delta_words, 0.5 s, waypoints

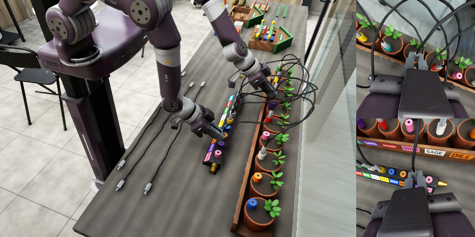R 139 641 592, 71 70 -1, -1 -1 -100, 13. L 348 581 752, 70 71 -12, -15 -2 -99, 13. Base. Camera 742, 0 69 73, 100 0 0

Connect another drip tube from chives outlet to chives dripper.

R right 0 close 13 L down 1 away 1 close 13 B500500500
